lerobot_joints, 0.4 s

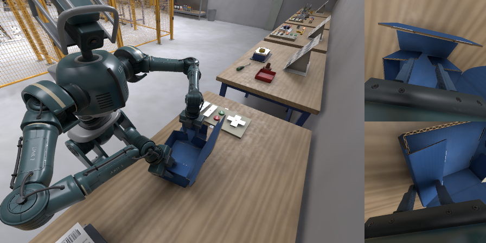R joints 76 47 -88 118 64 -63 70, 456 -98 77, 35 33 -88, -14 94 30, 44. L joints 86 35 -91 103 85 -88 -21, 444 122 88, 1 1 -100, 100 0 1, 50. Torso joints 334. Base. Camera 632 -442 697, -29 69 -67, 90 43 5
{"right_j1.pos": 76.2, "right_j2.pos": 47.2, "right_j3.pos": -87.7, "right_j4.pos": 118.0, "right_j5.pos": 63.8, "right_j6.pos": -62.6, "right_j7.pos": 69.8, "right_grip.pos": 40, "left_j1.pos": 85.8, "left_j2.pos": 35.2, "left_j3.pos": -91.0, "left_j4.pos": 103.4, "left_j5.pos": 85.0, "left_j6.pos": -87.8, "left_j7.pos": -21.4, "left_grip.pos": 45, "t1.pos": 334.1, "forward.pos": 0.0, "left.pos": 0.0, "turn_left.pos": 0.0}

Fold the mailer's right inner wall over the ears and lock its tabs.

{"right_j1.pos": 76.5, "right_j2.pos": 36.4, "right_j3.pos": -95.3, "right_j4.pos": 117.8, "right_j5.pos": 43.4, "right_j6.pos": -78.4, "right_j7.pos": 85.7, "right_grip.pos": 40, "left_j1.pos": 84.8, "left_j2.pos": 34.6, "left_j3.pos": -91.5, "left_j4.pos": 101.1, "left_j5.pos": 85.3, "left_j6.pos": -87.3, "left_j7.pos": -23.0, "left_grip.pos": 46, "t1.pos": 332.6, "forward.pos": -0.1, "left.pos": 0.0, "turn_left.pos": 0.0}
